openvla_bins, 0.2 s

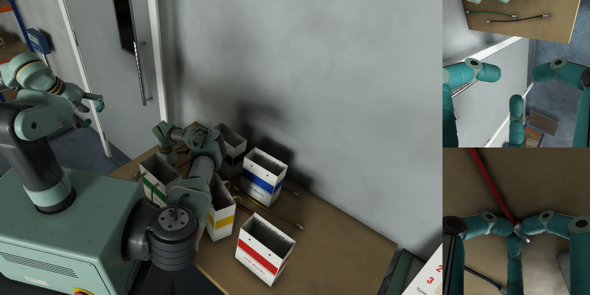R -233 116 1242, -6 73 68, -18 66 -73, 9, tips 0 -12 132, 13 8 132, -10 3 131. L -429 -109 940, 29 38 88, -15 93 -35, 39, tips 0 28 132, 24 -13 132, -24 -14 132. Base. Camera 1801, 6 -73 -68

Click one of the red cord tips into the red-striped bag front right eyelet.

128 126 126 128 128 128 0 128 128 128 128 128 128 128 128 128 128 128 128 128 128 128 70 128 128 128 128 128 128 128 128 128 128 128 128
